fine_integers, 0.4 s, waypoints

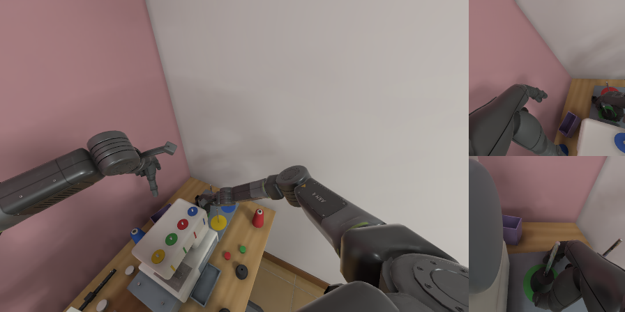R 534 -14 50, -11 41 -90, 97 25 0, 54, tips 15 12 124, 24 81 125, 6 81 125, -10 40 65, -22 40 58. L 489 102 385, 0 0 -100, -100 0 0, 96, tips 15 12 123, 23 -106 124, 6 -106 125, -10 -40 66, -21 -39 59. Base. Camera 73 -28 779, 72 -26 -64, -33 -94 0
53410,-1448,5036,-16973,-21879,-3795,5407,1512,1190,12439,2350,8073,12516,629,8121,12478,-1001,3969,6460,-2163,3963,5774,48938,10206,38463,22215,-22198,-14,9600,1511,1229,12299,2318,-10556,12428,595,-10617,12530,-998,-4014,6648,-2100,-3862,5937,0,0,0

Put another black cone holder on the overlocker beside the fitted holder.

51917,-2025,17818,-16508,-22213,-3719,5424,1522,1109,12438,2347,8094,12517,625,8129,12473,-1027,4008,6558,-2096,3872,5986,48942,10209,38463,22220,-22201,-33,9600,1507,1200,12308,2258,-10565,12424,550,-10619,12530,-1009,-4052,6608,-2070,-3863,5937,3,0,3
